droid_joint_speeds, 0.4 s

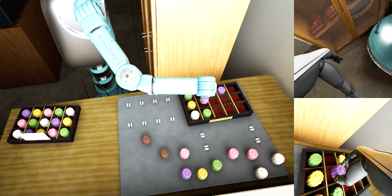R joints 26 61 -3 61 90 -74 -64, 454 -567 911, 0 0 -100, 81 58 0, 19, tips 15 22 124, 15 69 126, 6 44 67. L joints -25 22 -16 54 41 -3 -13, 40 350 493, -34 0 -94, -94 0 34, 96, tips 15 12 123, 21 -106 124, 4 -106 125. Torso joints 340. Base. Camera 78 -991 1642, 13 57 -81, 95 -31 -6

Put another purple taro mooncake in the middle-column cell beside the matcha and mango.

[-0.06, -0.05, -0.01, -0.02, -0.06, 0.10, -0.04, 0.95, 0.000, 0.000, 0.000, 0.000, 0.000, 0.000, 0.000, 0.000, 0.000, 0.00, 0.00, 0.00, 0.00, 0.00, 0.00, 0.00, 0.00, 0.000, 0.000, 0.000, 0.000, 0.000, 0.000, 0.000, 0.000, 0.000, 0.000, 0.000, 0.000, 0.000]
